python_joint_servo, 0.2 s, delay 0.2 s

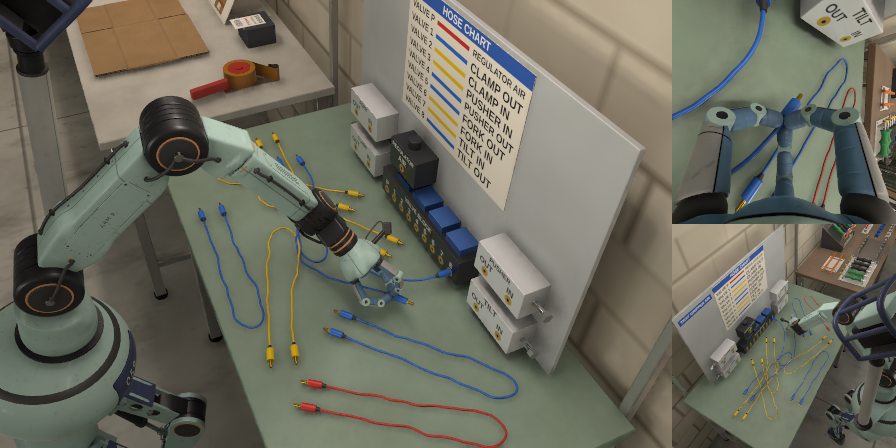R joints -18 31 102 86 -33 6, 618 71 49, 66 -33 -68, -9 -93 36, 4, tips 0 -10 131, 7 5 130, -9 6 132. Torso joints 220. Base. Camera 485 -798 1105, 1 72 -70, 100 -2 0
arm.servo_j([-0.309, 0.545, 1.786, 1.505, -0.576, 0.108])
arm.gripper.move(0.004)
arm.move_thumb(0.000, -0.010, 0.131)
arm.move_index(0.007, 0.005, 0.130)
arm.move_middle(-0.009, 0.006, 0.132)
torso.move(0.220)
base.move(0.000, 0.000, 0.000)

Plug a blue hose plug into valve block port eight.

arm.servo_j([-0.122, 0.431, 1.805, 1.391, -0.194, -0.150])
arm.gripper.move(0.000)
arm.move_thumb(0.000, -0.005, 0.128)
arm.move_index(0.002, 0.002, 0.127)
arm.move_middle(-0.002, 0.001, 0.126)
